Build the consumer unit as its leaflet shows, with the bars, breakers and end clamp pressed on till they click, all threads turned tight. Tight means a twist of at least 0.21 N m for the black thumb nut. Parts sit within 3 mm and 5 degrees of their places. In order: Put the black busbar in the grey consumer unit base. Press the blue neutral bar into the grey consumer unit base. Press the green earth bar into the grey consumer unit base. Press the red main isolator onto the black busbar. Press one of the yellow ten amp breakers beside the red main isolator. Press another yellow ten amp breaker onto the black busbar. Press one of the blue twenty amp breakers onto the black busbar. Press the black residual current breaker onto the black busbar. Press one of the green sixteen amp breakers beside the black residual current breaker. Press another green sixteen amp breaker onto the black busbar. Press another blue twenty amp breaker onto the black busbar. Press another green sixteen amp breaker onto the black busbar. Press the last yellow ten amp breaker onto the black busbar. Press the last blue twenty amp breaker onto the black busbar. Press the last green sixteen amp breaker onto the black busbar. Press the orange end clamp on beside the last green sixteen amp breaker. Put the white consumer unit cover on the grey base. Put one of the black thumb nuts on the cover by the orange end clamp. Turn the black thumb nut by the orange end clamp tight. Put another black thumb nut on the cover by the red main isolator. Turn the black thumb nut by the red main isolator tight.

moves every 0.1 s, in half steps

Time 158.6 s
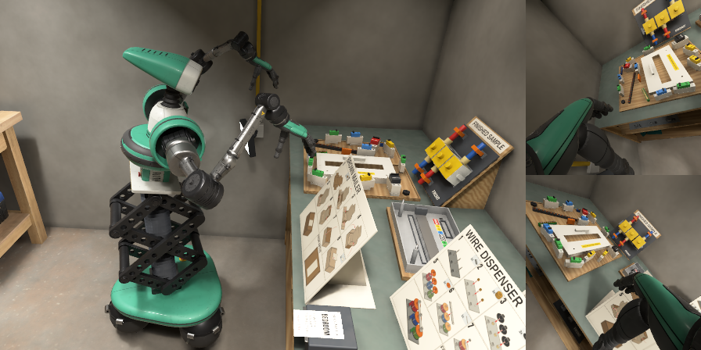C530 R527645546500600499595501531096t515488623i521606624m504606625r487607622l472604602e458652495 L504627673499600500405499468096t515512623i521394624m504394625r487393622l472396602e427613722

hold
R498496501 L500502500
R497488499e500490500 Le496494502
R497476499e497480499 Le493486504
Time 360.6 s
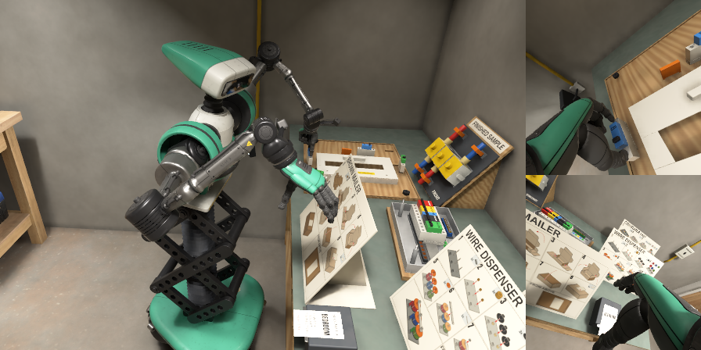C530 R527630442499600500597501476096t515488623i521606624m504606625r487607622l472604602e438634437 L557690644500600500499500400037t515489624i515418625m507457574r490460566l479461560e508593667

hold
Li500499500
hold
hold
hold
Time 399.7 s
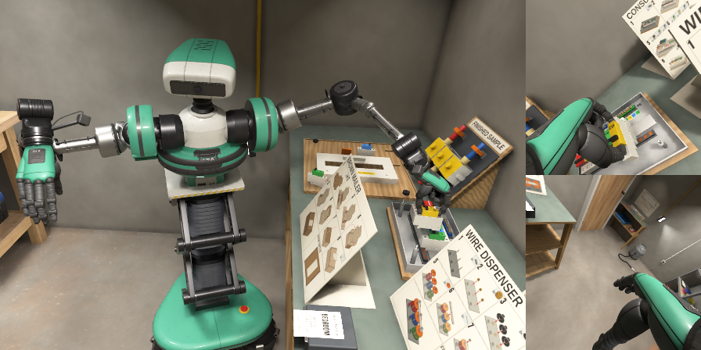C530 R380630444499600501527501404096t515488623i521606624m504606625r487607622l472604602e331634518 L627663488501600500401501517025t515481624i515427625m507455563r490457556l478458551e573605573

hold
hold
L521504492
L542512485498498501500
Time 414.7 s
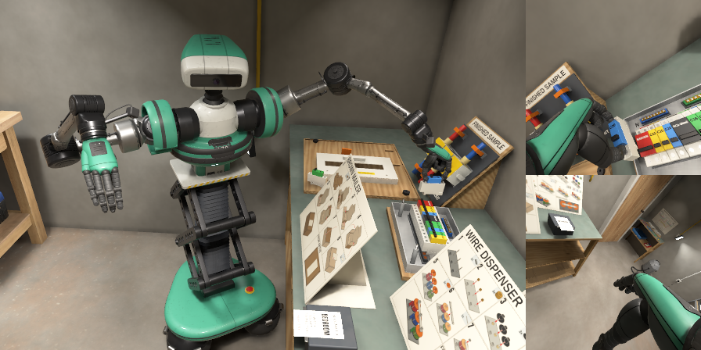C530 R410630455499600500545501411096t515488623i521606624m504606625r487607622l472604602e348634519 L649663537500600500400500499025t515481624i516427626m507455562r490458556l478458551e571597604

hold
hold
hold
L498496501
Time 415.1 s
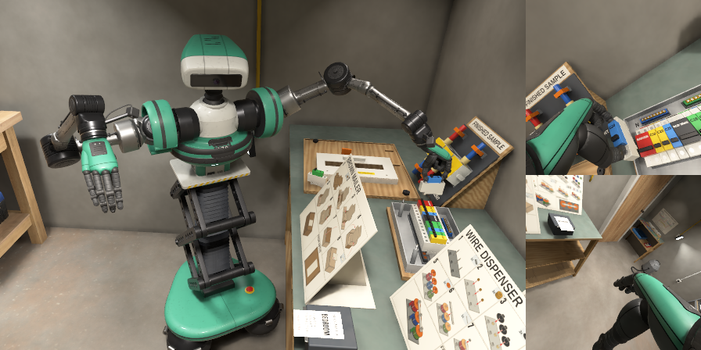C530 R410630455499600500545501411096t515488623i521606624m504606625r487607622l472604602e348634519 L649663537500600500400500499025t515481624i514427625m507455562r490458556l478458551e571597604

Lt501483497i503517497
Li503516497
Lt500484497
Li501515496
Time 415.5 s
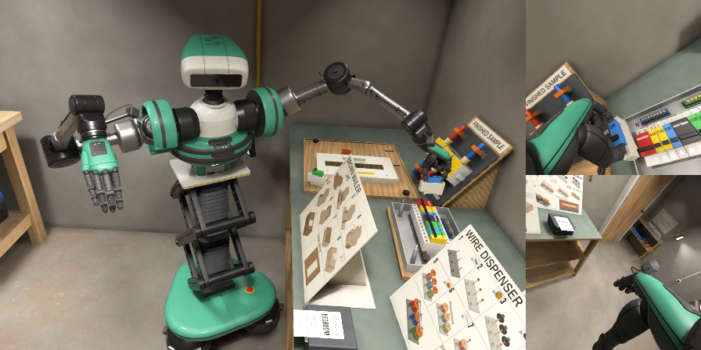C530 R410630455499600500545501411096t515488623i521606624m504606625r487607622l472604602e348634519 L649662537500600500400500498025t515481624i516426626m507455562r490458556l478458551e571597604

Lt501485497 B502499497
B509496489
Lt502481496i502519496 B519492478
Lt502477494i503523494 B527488468
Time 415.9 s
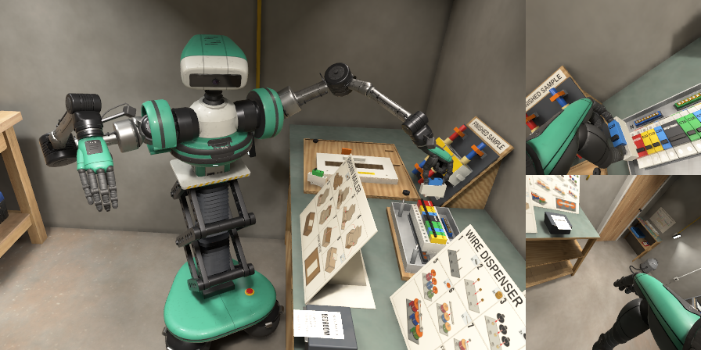C530 R406629455499600500542500409096t515488623i521606624m504606625r487607622l472604602e346634519 L647662530500600499400500501025t514481624i515426625m507455562r490458556l478458551e572597597

Lt502476494i503524494 B532486461
B534485459
Lt502477495i503523494 B532486462
B526488469
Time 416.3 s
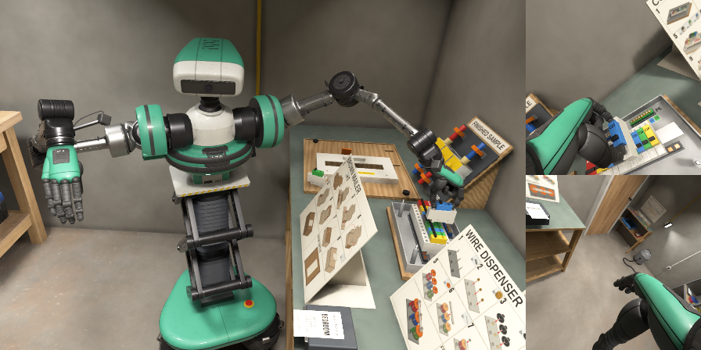C530 R391631444499600501532501405096t515488623i521606624m504606625r487607622l472604602e338634517 L639663492500600500401500512025t514480624i514427625m507455562r490458556l478458551e571597569

L501498506500500500500t502479495i503521495 B517493479
Lt502481496i503519496
Lt502482496i503518496
Lt501483496i502517496
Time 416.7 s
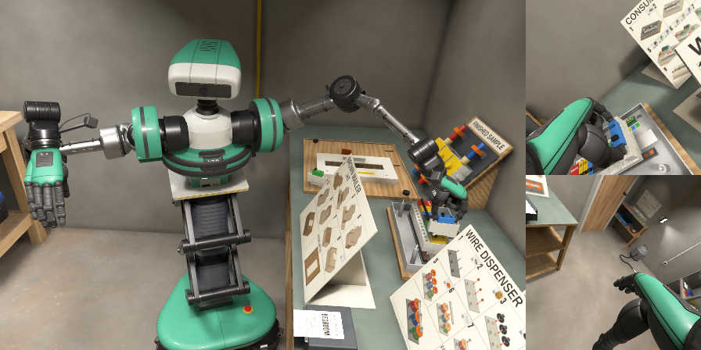C530 R386631442499600501528501404096t515488623i521606624m504606625r487607622l472604602e336634516 L635663480500600501401500516025t514481624i515426625m507455562r490458556l478458551e571597560

hold
Lt502481496i502519495
L497498495t502478495i503522494
Lt502476494i503524493
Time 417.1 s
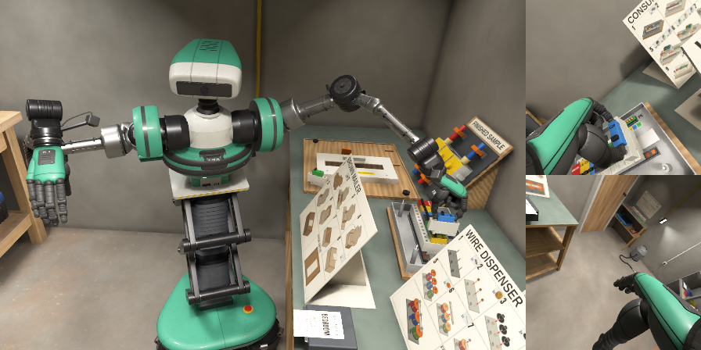C530 R386631442499600501528501404096t515488623i521606624m504606625r487607622l472604602e336634516 L635663481500600500401500516025t514481624i515427625m507455562r490458556l478458551e571597560

Lt502474494i503525493
hold
hold
L499502498t502476494i503523494
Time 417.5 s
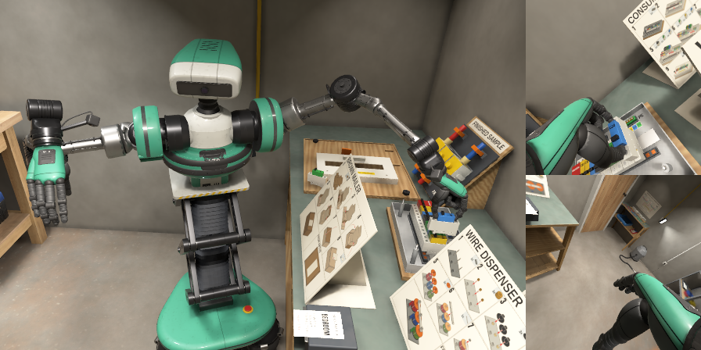C530 R386630443499600501528501404096t515488623i521606624m504606625r487607622l472604602e336634516 L636662481500600500401500516025t514481624i515427625m507455562r490458556l478458551e571597560

L504524495501500497500t502478495i503521495
L508548494t502480495i503520495
L509574495t502481496i503519496
L504582500i502518496
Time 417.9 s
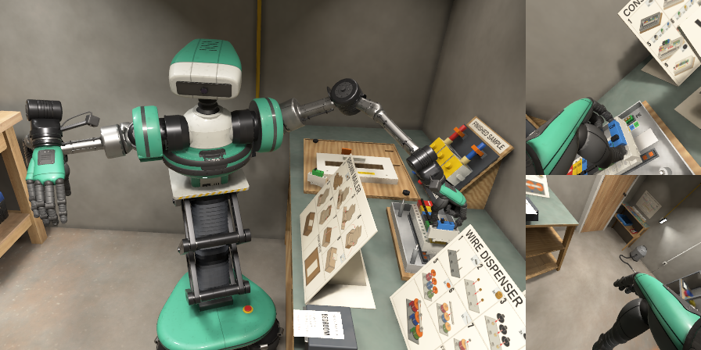C530 R386630442499600501528501404096t515488623i521606624m504606625r487607622l472604602e336634516 L637671480501600501401501516025t514481624i515427625m507455562r490458556l478458551e572600557

L502576504t502480496i502520496
L500556504i502520495
L500536504
L499524503t501482496i502518496
